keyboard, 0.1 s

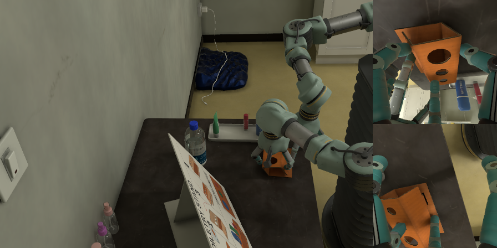R 303 951 1097, -8 98 19, 51 20 -84, 142, tips 0 -82 147, 71 41 147, -71 41 147. L 211 932 1023, 13 94 32, -98 18 -13, 80, tips 0 48 147, 42 -23 147, -41 -24 147. Base. Camera 978, -5 60 80, 100 8 0

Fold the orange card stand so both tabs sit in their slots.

L> d4 s1 x1
